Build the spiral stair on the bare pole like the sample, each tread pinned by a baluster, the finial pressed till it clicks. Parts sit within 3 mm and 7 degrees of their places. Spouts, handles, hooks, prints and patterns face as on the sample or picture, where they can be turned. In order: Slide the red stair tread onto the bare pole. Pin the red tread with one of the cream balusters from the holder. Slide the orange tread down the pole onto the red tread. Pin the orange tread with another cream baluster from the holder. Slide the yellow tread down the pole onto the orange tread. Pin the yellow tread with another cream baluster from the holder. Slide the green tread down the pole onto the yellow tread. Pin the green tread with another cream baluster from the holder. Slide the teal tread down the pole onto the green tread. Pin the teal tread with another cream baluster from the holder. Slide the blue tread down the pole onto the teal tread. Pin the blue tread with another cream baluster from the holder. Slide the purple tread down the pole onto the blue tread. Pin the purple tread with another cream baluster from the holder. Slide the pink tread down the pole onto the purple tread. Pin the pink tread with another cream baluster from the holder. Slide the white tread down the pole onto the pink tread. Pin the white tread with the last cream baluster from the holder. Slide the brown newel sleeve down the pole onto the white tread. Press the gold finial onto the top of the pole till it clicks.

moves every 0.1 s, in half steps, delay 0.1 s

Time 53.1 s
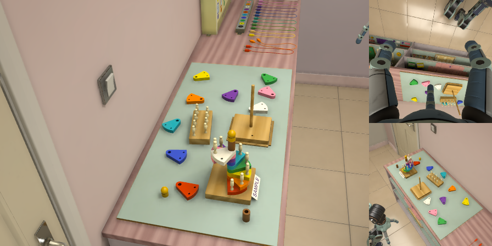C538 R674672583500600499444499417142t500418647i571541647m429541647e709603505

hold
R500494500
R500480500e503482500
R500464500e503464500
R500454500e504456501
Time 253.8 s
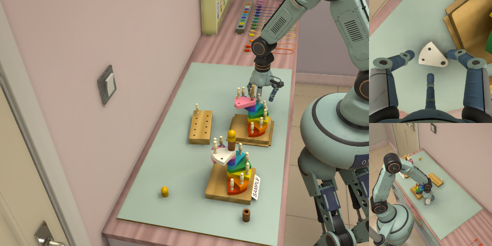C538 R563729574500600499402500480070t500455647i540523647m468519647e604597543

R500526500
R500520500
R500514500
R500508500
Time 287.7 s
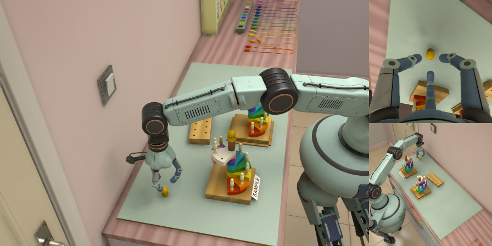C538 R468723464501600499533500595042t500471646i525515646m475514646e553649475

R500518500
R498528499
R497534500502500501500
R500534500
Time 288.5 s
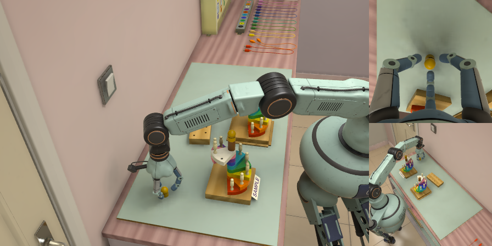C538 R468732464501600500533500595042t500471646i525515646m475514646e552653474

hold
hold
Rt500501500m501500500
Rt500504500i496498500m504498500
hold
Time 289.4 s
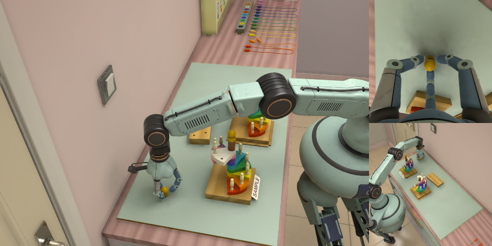C538 R468733464500600500533500595031t500477646i521512646m480511647e552653474

Rt500504500i496498500m504498500
Rt500504500i496498500m504498500
Rt500504500i496497500m504498500
Rt500504500i496497500m505497500
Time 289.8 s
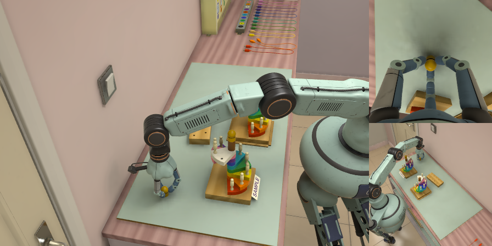C538 R468733464500600500533500595021t500481647i516510647m485509647e552653474

Rt500505498i493496497m508496496
Rt500514492i481489488m519489487
R500502500t500523486i472483478m528484478
Rt500524486i471483478m528483478
Rm527484479
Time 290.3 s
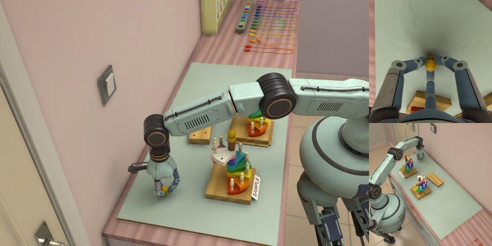C538 R468733464500600500533500595017t500483646i515509646m487507646e552653474

Rt500523487
hold
hold
R502486501
R506470505
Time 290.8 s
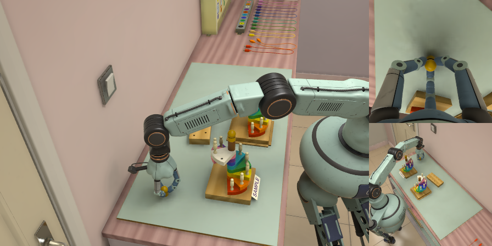C538 R468733464500600500533500595016t500483646i514509646m487507645e552653474

R520452517
R534440531
R548430545
R559424554
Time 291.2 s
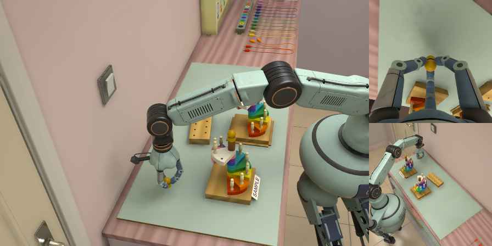C538 R472724467500600500533500595016t500483646i514509646m487507645e556641475

R566426561
R571428565
R571432568
R574436570
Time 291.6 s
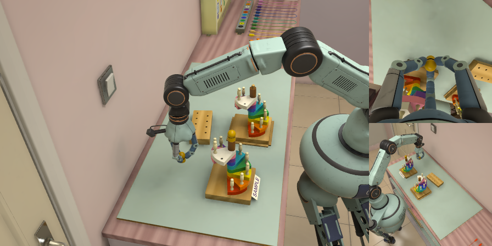C538 R485708480500600500533501595016t500483646i514509646m487507645e568620480

R576442571
R576444571
R577448573
R579450574
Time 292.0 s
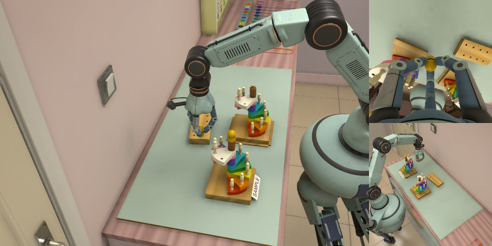C538 R502695496499600499533501595016t500483646i514509646m487507645e583604485

R579452574
R582454577
R584458578
R584460578
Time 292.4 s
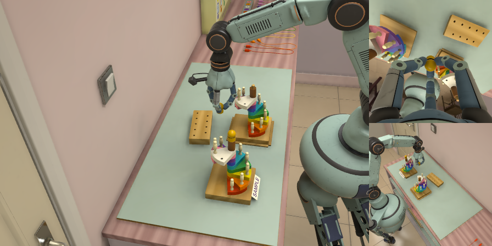C538 R519685512499600499533501595016t500483646i514509646m487507645e599595490

R582464579
R581468578t500523486i473482479m527485480
R576476571
R567486564
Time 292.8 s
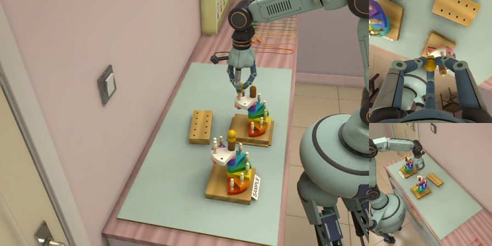C538 R537677528499600499533501595016t500483646i514509646m487507645e612589493

R547498547500500500500
R528506529
R513506513
hold
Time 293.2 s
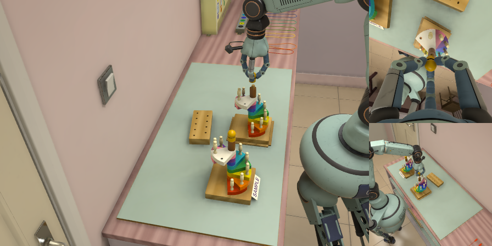C538 R548676538499600498533502595016t500484645i514509646m487507645e618588494

hold
hold
R502508501501500498500
R502516501
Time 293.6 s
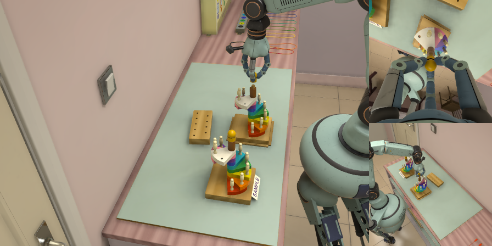C538 R549676539499600499533501595016t500484645i514509646m487507645e618588494

R500518500
R500518500
R500516500
R500514500
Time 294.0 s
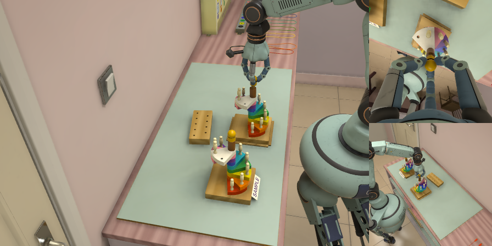C538 R549680539500600499533501595016t500484645i514509646m487507645e617588495

R500512500
R500512500
R500508500
hold
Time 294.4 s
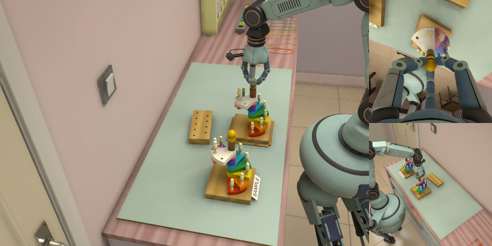C538 R549683539500600499533501595016t500484645i514509646m487507645e616588495

hold
R500506500
R500512500
R500516500
R499518502
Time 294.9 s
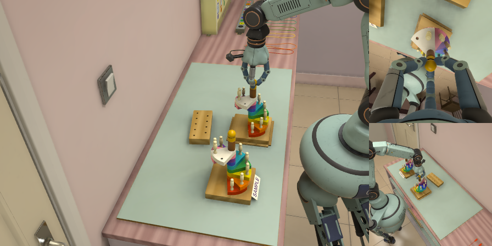C538 R549684539500600499533501595016t500484645i514509645m487507645e616588495

R499522502
R499524502t500522488i472484480m527484480
hold
hold
R500514500
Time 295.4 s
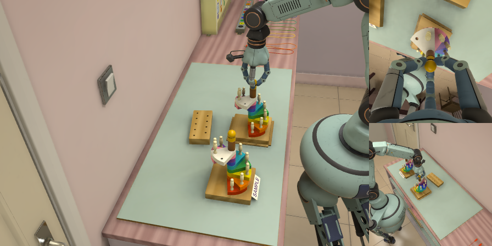C538 R549684539499600500533500595015t500484645i514508645m488507644e615588496

R500506500
R500502500
R500498500
R500496500
hold
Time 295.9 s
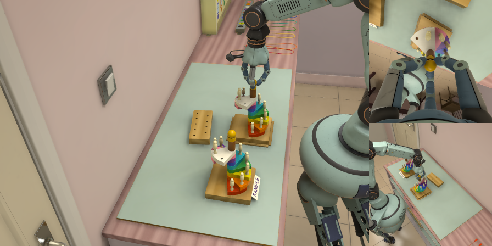C538 R549684539500600499533501595016t500483646i514508645m488507645e616588495

R500496500
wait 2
R500498500t500512494i485491491m515492491
R500500500t500501500i499500500m501500500
Rt500498500i502501500m498501500
Rt500496500i503502500m497502500
Rt500490500i508505500m490506500
Rt500489500i509506500m488507501
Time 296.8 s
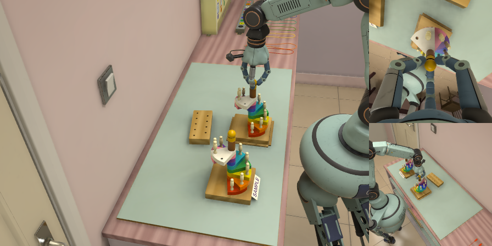C538 R549684539500600499533501595022t500480646i517510646m485508645e616588495

Rt500493500i507504501m491505501
Rt500498500m496503501
hold
hold
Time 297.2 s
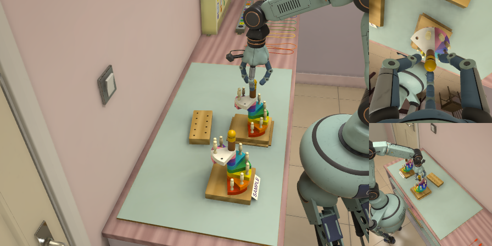C538 R549684539500600499533501595043t500471646i525515647m475514646e616588496

R500492500t500492500i508504500m492505500
R500480500
R500462500t500493500
R500448500
R500434500
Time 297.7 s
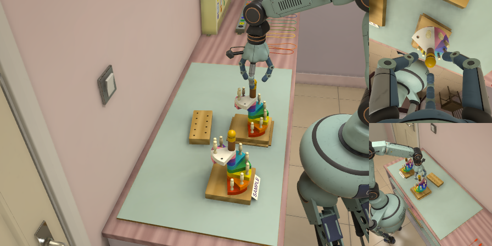C538 R549679539500600499533501595058t500463646i532518647m468519646e617588495

R500424500
R500426500
R500432500
R500448500
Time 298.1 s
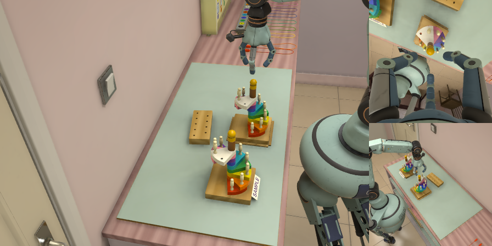C538 R549666539500600500533501595060t500462646i533519647m467519646e620587493

R500462500
R500476500
R499486502
R500494500
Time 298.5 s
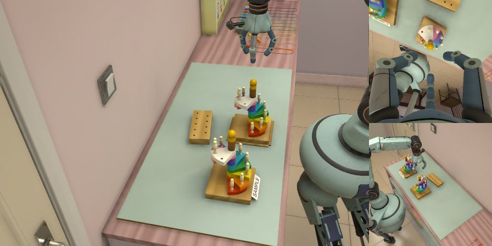C538 R549655539500600499533501595060t500462646i533519647m467519646e621587493

hold
hold
hold
hold
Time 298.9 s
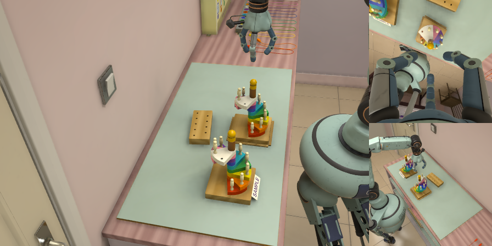C538 R549654539500600499533501595060t500462646i533519647m467519646e621587493

hold
hold
hold
hold
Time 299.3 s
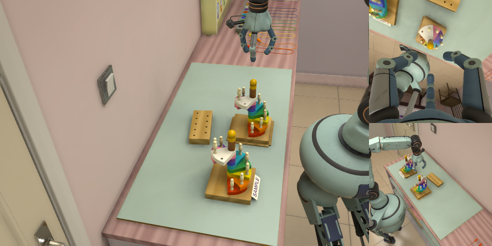C538 R549654539500600499532501595060t500462646i533519647m467519646e621587493

hold
hold
hold
hold
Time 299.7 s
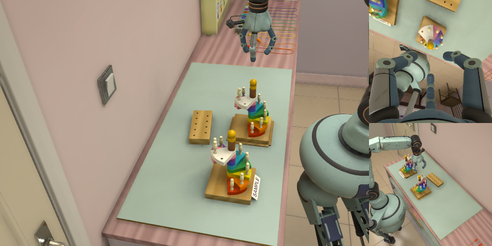C538 R549654539500600499532501595060t500462646i533519647m467519646e621587493

done
